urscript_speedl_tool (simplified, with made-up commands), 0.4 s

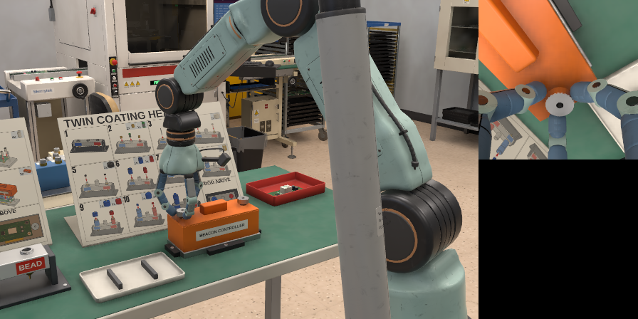R -121 441 1087, 0 100 0, -54 0 -84, 27, tips 0 -21 146, 18 11 145, -19 10 146. Base. Camera 1394, 0 29 96, 100 0 0

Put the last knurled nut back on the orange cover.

speedl(in_tool([0.000, 0.000, 0.000, -0.01, 0.00, -2.25]), a=5)
rq_move(206)
set_thumb([0.000, -0.004, 0.001])
set_index([0.000, 0.000, 0.000])
set_middle([0.000, 0.000, 0.000])
set_base([0.000, 0.000, 0.000])
